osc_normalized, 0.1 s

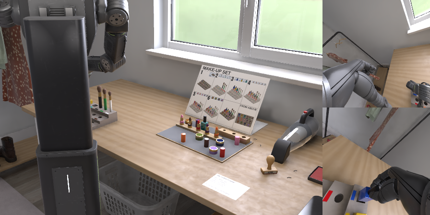R 607 -9 886, -1 0 -100, 94 33 0, 8, tips 13 29 105, 21 48 106, 5 50 105, -8 36 47, -19 35 43. L 548 32 1351, 0 0 -100, -100 0 0, 81, tips 13 10 103, 18 -89 104, 3 -90 105, -11 -90 102, -24 -88 86. Base. Camera -1330 -223 1511, 92 -12 -36, -13 -99 0

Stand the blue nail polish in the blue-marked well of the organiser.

[0.000, 0.001, -0.014, 0.000, 0.000, 0.000, 1.00, 0.000, 0.000, 0.000, 0.000, 0.000, 0.000, 0.000, 0.000, 0.000, 0.000, 0.000, 0.000, 0.000, 0.000, 0.000, 0.000, 0.000, 0.000, 0.000, 0.000, 0.000, -1.00, 0.000, 0.000, 0.000, 0.000, 0.000, 0.000, 0.000, 0.000, 0.000, 0.000, 0.000, 0.000, 0.000, 0.000, 0.000, 0.000, 0.000, 0.000]
